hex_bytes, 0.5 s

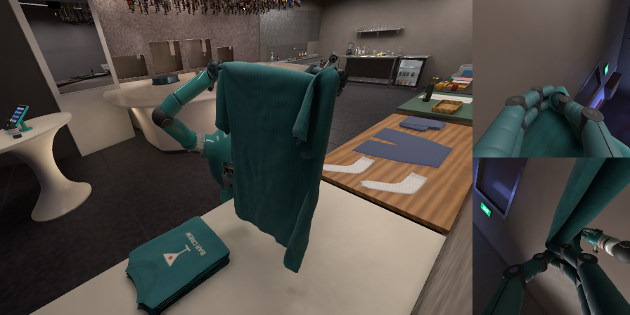R -50 81 783, 23 -17 -96, 82 57 10, 0, tips 0 -4 145, 12 5 148, -12 3 146. L 201 83 477, -4 -23 -97, -84 -52 16, 0, tips 0 8 146, 12 -3 147, -12 -5 147. Base. Camera 788, -3 48 88, 100 6 0

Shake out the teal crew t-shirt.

8F57B184A800800800FFF80080080080080080080080080071483287B800800800FF98008008008008008008008008007FE802801
